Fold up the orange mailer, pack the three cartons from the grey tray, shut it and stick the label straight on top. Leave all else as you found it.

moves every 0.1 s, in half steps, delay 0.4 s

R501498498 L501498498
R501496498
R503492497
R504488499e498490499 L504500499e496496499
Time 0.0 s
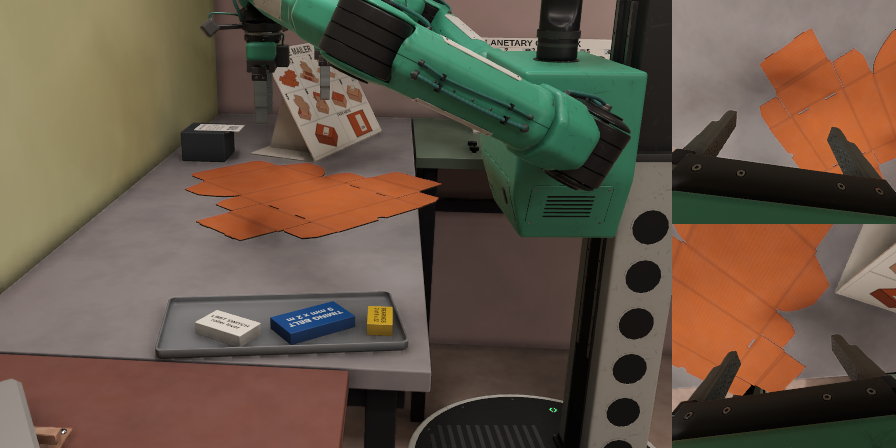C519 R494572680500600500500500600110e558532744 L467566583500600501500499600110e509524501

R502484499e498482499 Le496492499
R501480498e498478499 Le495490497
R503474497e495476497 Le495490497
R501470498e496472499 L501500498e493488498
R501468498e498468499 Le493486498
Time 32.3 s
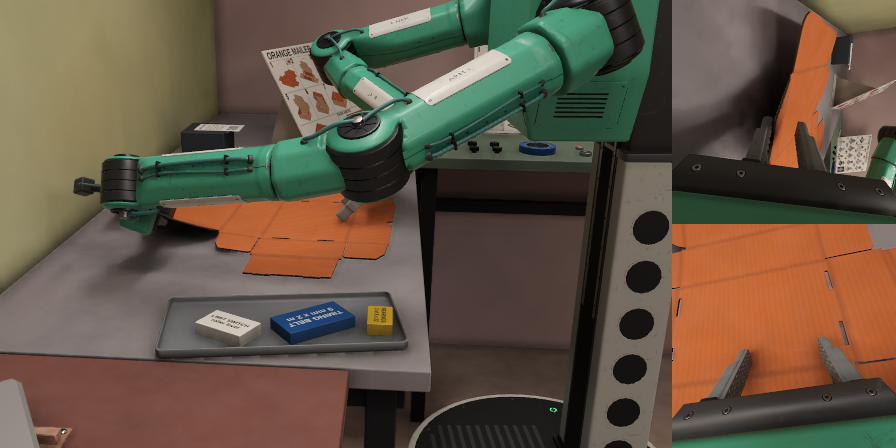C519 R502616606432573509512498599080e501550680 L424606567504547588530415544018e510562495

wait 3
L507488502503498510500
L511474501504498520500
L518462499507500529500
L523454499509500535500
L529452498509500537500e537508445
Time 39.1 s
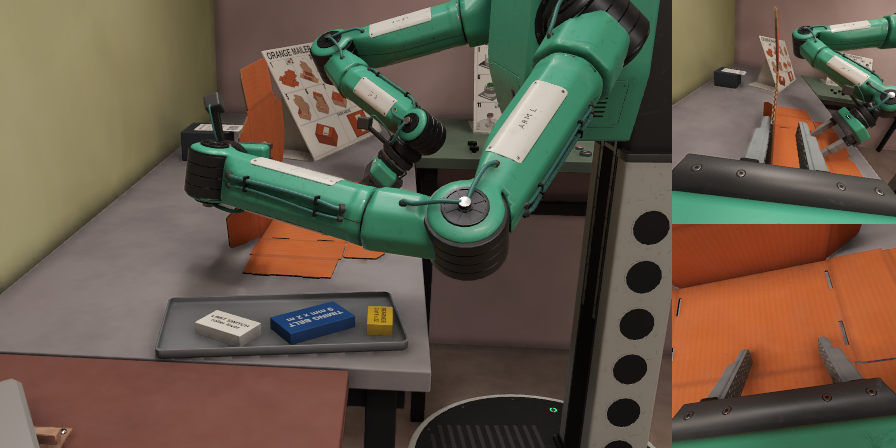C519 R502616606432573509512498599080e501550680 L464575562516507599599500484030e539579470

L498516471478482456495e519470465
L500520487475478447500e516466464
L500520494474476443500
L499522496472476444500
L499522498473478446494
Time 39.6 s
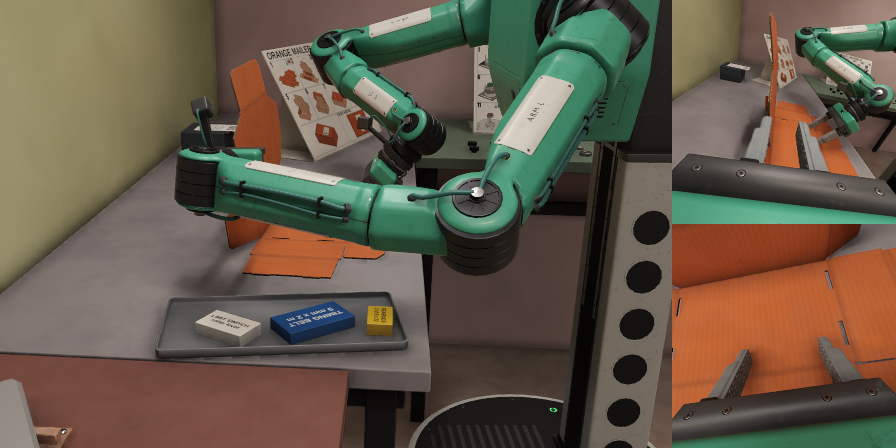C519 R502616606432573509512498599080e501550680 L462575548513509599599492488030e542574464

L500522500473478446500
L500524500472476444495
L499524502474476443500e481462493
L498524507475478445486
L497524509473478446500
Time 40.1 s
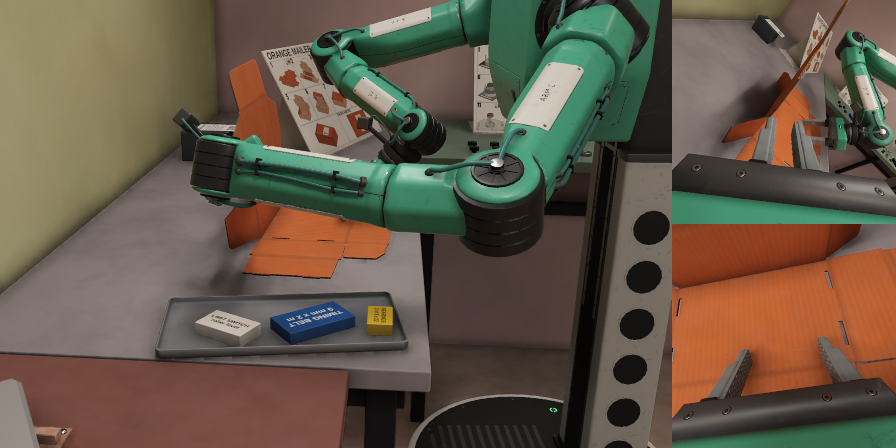C519 R502616606432573509512498599080e501550680 L462581546502527596585448513019e545565456

L495524512472478444500
L496524514472476444500
L495522516475476447500
L496518514480482456500
L497512511484488467500
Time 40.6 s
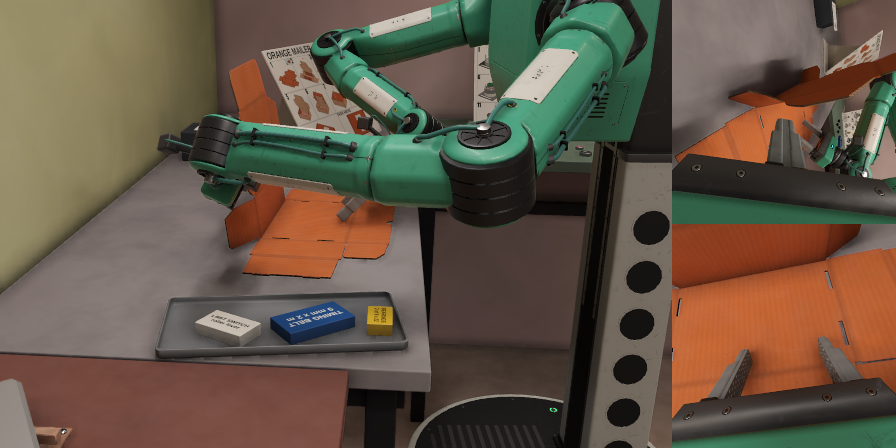C519 R502616606432573509512498599080e501550680 L461588546503551586538420546000e540556455

L498506507491494484500
L499500502496498495500
L501500502
hold
hold
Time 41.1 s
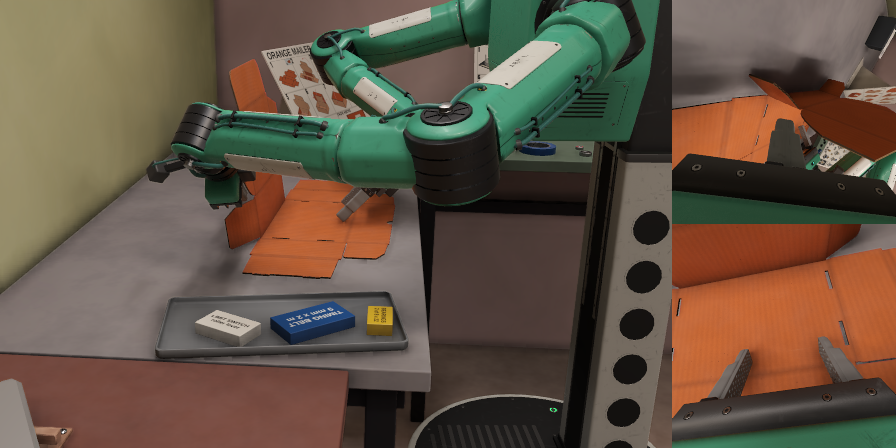C519 R502616606432573509512498599080e501550680 L460593549513563577495423564000e531552460

hold
L486504515493502498500e473490521
L468508531486506494500
L455512551480506489500
L454518560480506489500
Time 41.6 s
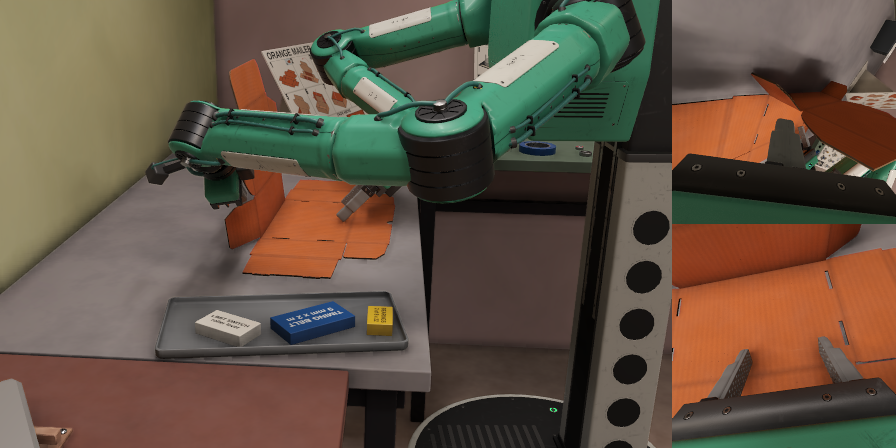C519 R502616606432573509512498599080e501550680 L460594550515564575490425566000e530551461

L473526554481504493500
L496534541485502498500
L509542531489502499500
L511544522
L511532503505500503500
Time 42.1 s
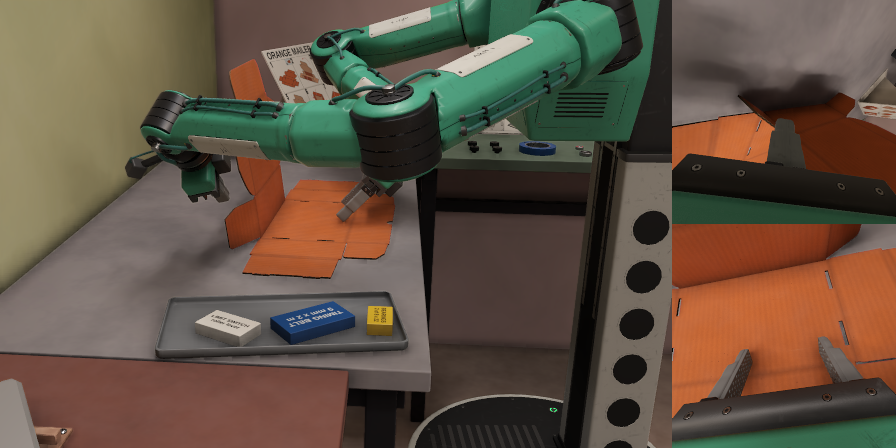C519 R502616606432573509512498599080e501550680 L450597561523573565489436576000e517549474

L516518483518500505500
L517508468528502508500e538526461
L516504464533502511500
L517504468531498518500
L519504473524492524500
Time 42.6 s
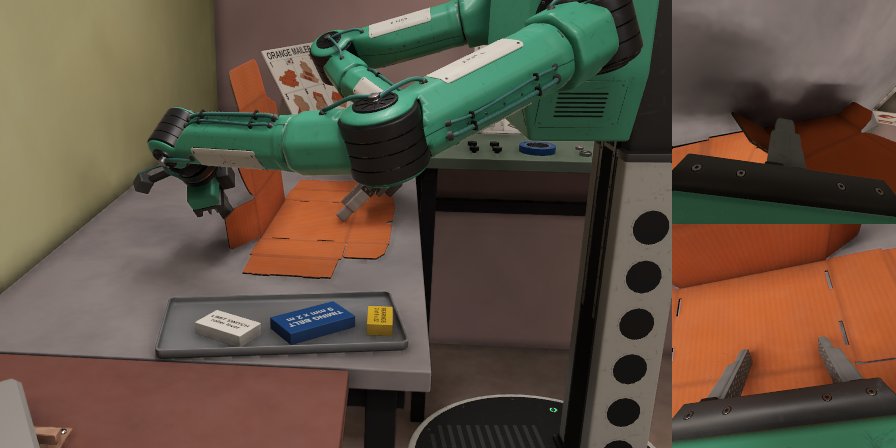C519 R502616606432573509512498599080e501550680 L452607565524575562490438578000e514553480

L523500480517486528500
L525498486511482530500
L527496492504478528500
L530496495497476526500
L537494499489476524500
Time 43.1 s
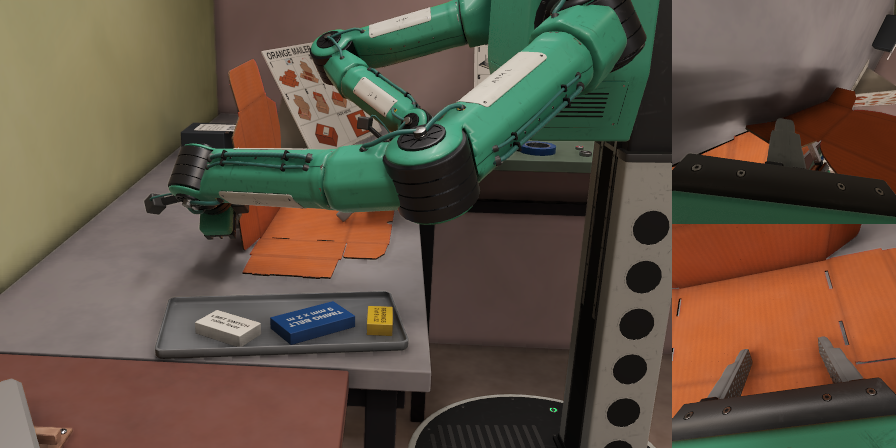C519 R502616606432573509512498599080e501550680 L457608557511560579500420560000e527560468

L545494503484480522500e530456461
L549492516476488516500e509452474
L547492525469494509500e489466493
L540496534464498507500
L531500539464500505500
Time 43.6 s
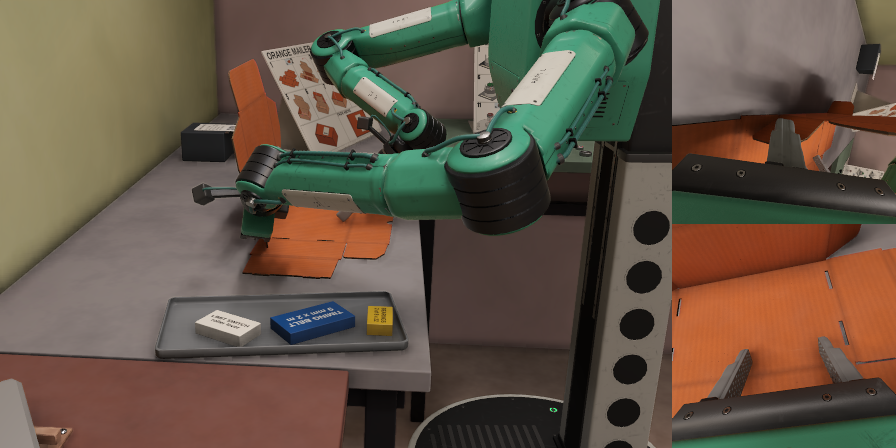C519 R502616606432573509512498599080e501550680 L466607555479561577508423563000e544558454

L521502542461500504500
L514504544462498505500
L510510545464498507500
L504518547464498507500
L489522554471498509500e433514575
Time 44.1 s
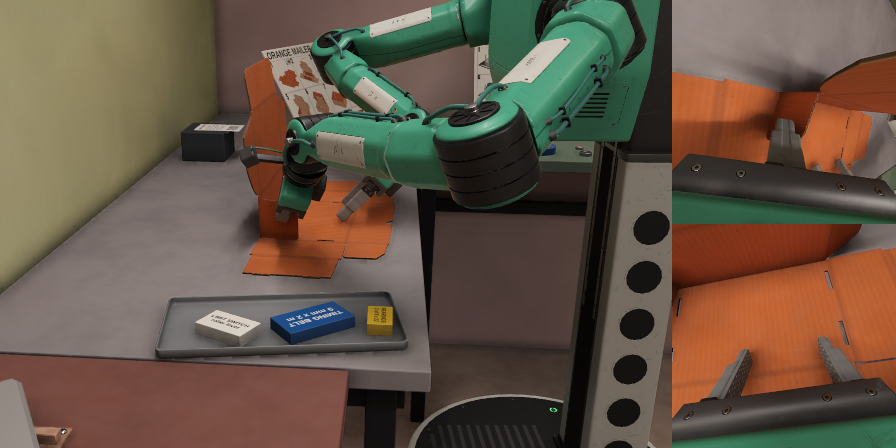C519 R502616606432573509512498599080e501550680 L476606563471578555511446583000e540551453

L476524558482498510500e443516574
L470518547493498511500
L471510530499498509500
L483504514
L493500504501500502500
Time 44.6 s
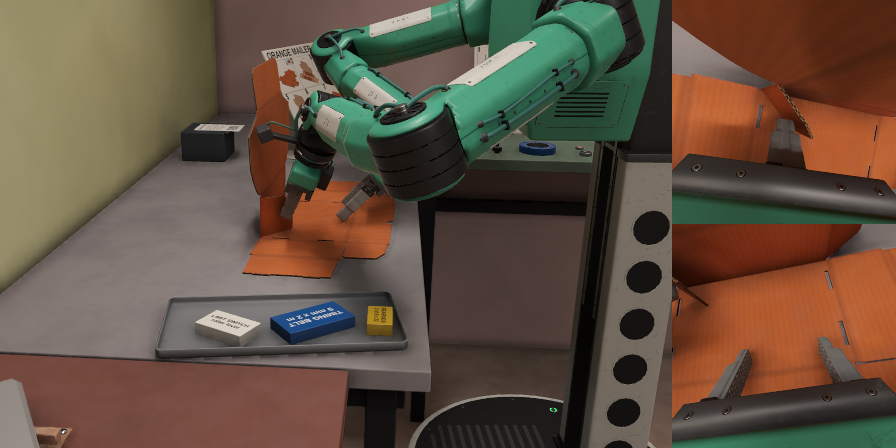C519 R502616606432573509512498599080e501550680 L476610575464589529512473596000e523554469

hold
hold
hold
hold
hold
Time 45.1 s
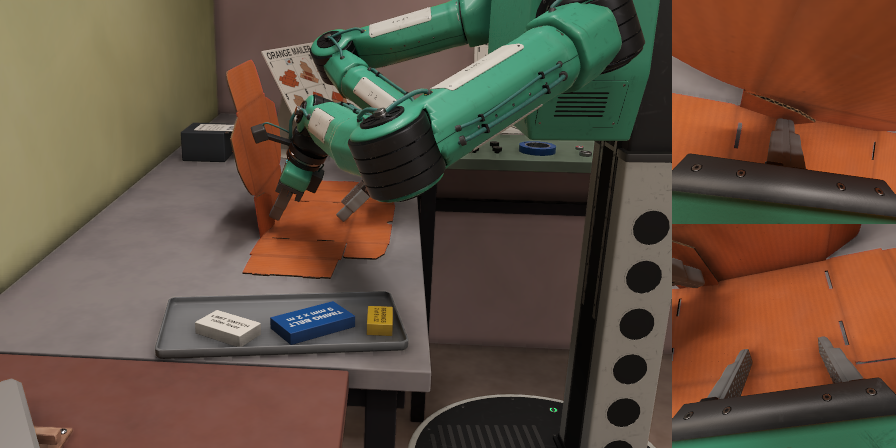C519 R502616606432573509512498599080e501550680 L471612581459587527512476596000e518557478

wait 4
L500500500
hold
hold
hold
L515502493498502494500
R501516502 L528504481496504487500
R505496503 L531506465493506477500
R515474502494502494500 L530506453493506471500
R544460499493502485500e500492508 L541500462494506473500
R572464497494502475493e501500504 L552498478492504480525
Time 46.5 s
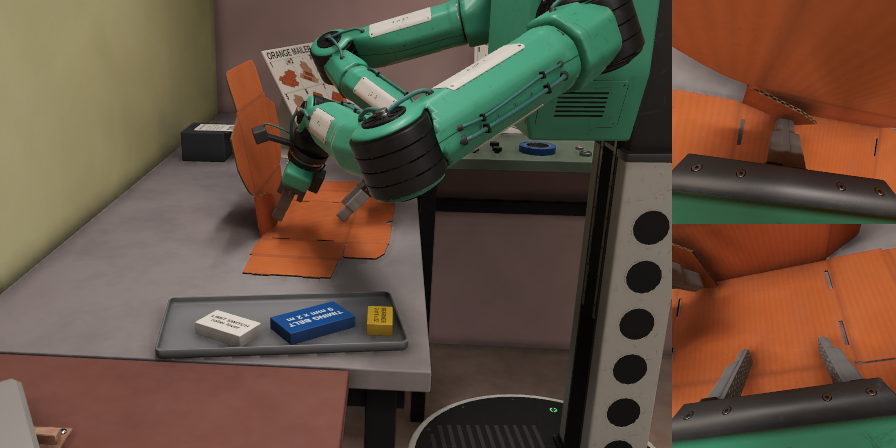C519 R502616606432573509512498599080e501550680 L472612580461588527512476596000e518556477

R575478498495502464500e506508513 L554498500485504486500
R563488501495504458497e510510526 L545498516478502490538e466490540
R554494504495504456500e513510536 L527498521472502490500e452486556
R548498506495504456496e515510535 L515500516472500490530
R547498504495502456500e516510537 L506500513479500494500
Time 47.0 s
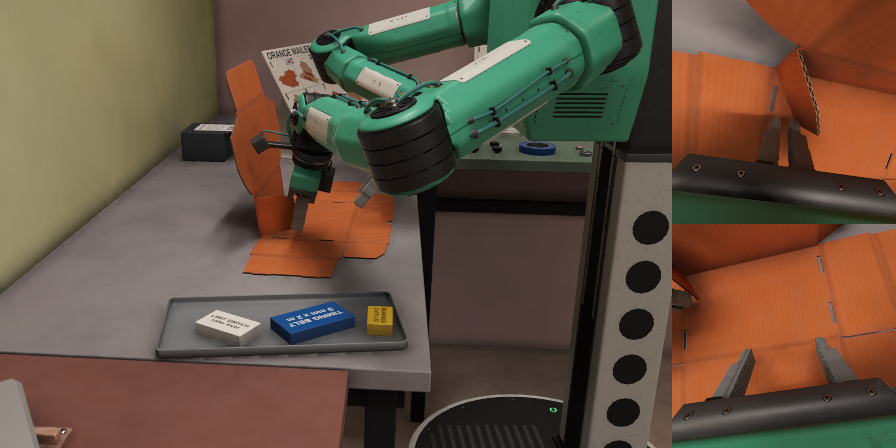C519 R512610605444582507513500599073e501550681 L483613571483596522512480597021e521552471

R547498502493502456496e518512538 L503498510491500497534
R546498500493504456500e519514536 L496498507
R542498502495504458500 L490498507500500500511
R534500502496502466500 L477500507
R526502503497502476500 L466504506
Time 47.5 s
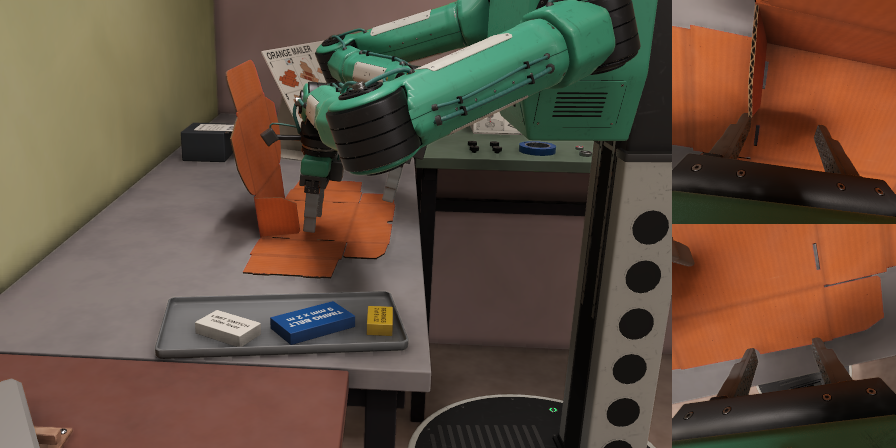C519 R526609606482598504516499599062e504553689 L488613575491600501512500599087e511550483

R515500502498500486500 L462506505
R506500500499500496497 L466510504
R502500499500500500500 L480518504
L496526501
L502526499
